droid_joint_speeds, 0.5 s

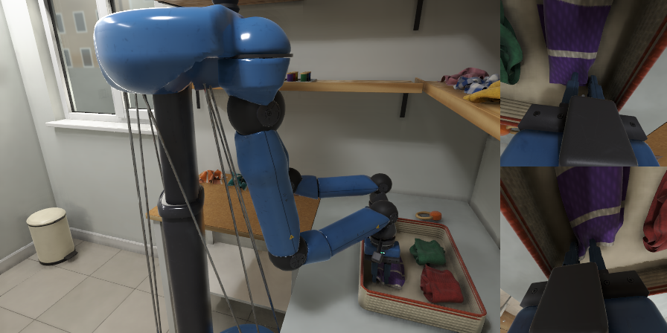R joints -20 7 94 -3 -98 -46, 472 -83 808, 8 -3 -100, 91 -40 8, 22. L joints -11 19 77 1 -92 -103, 563 120 806, 7 -3 -100, -91 41 -8, 22. Torso joints 698. Base. Camera 26 -806 1460, 6 94 -35, 100 -8 -2

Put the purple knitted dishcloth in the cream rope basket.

[-0.02, -0.02, 0.04, 0.05, -0.08, 0.03, 0.66, 0.01, -0.04, 0.08, -0.02, -0.11, -0.01, 0.74, 0.000, 0.000, 0.000, 0.000]
